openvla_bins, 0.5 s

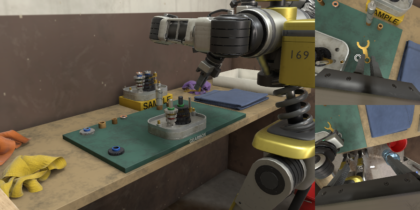R 366 -276 1213, 3 96 28, 72 -22 66, 110. L 172 -78 1247, -37 76 54, 60 -24 76, 16. Base. Camera 1228, -3 -96 -28

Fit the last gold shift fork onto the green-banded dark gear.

128 128 128 128 128 128 255 118 120 103 127 61 108 0 128 128 128
